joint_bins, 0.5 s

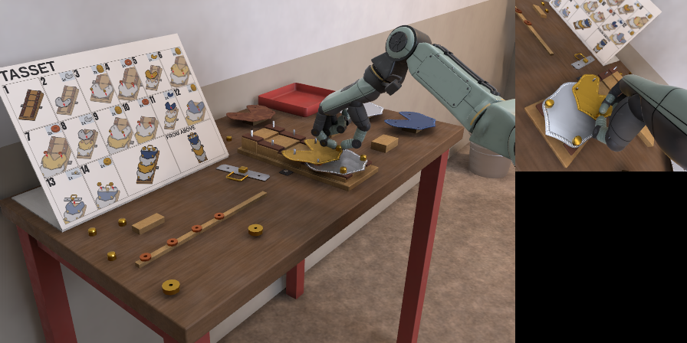R joints 13 6 105 24 -83 -39, 582 -16 834, 0 0 -100, 87 48 0, 1, tips 22 41 128, 25 67 130, 8 54 76, -13 51 67. Torso joints 660. Base. Camera -92 782 1277, 69 -58 -43, -65 -76 -1

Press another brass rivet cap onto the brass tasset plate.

128 129 128 128 127 128 4 127 119 132 126 137 133 128 128 128 128 128 128 128 128 128 128
